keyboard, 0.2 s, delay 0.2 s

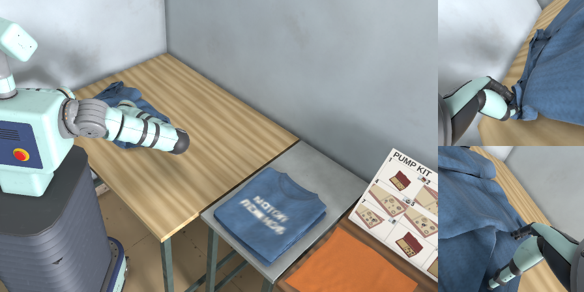R -269 1161 1287, 0 100 1, 57 -1 82, 81, tips 13 -11 103, 18 88 105, 4 91 105. L -593 1143 1387, -4 99 13, 23 14 -96, 0, tips 14 -34 103, 18 -46 105, 4 -46 104. Base. Camera 1174, 3 69 72, 100 -5 0

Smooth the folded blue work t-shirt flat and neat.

R> d3 f1 s10 middle -1 0 0
